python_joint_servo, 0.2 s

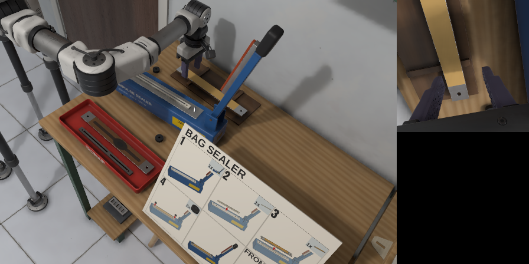R joints 11 93 -91 98 -87 89 -85, 650 326 879, -1 0 -100, -12 -99 0, 54. Torso joints 610. Base. Camera 1092 -437 1725, -26 53 -81, 83 55 9
arm.servo_j([0.185, 1.616, -1.580, 1.712, -1.521, 1.556, -1.491])
arm.gripper.move(0.054)
torso.move(0.610)
base.move(0.000, 0.000, 0.000)

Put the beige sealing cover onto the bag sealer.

arm.servo_j([0.140, 1.600, -1.598, 1.666, -1.544, 1.531, -1.480])
